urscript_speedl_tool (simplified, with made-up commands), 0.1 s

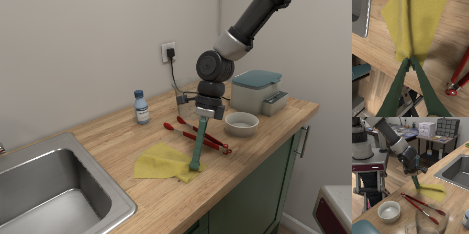R 27 397 474, -24 94 -25, 24 31 92, 2. Camera 422, -3 47 88, 100 7 0

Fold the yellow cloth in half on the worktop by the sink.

speedl(in_tool([0.000, 0.000, 0.000, 0.00, 0.00, 0.00]), a=5)
rq_move(181)
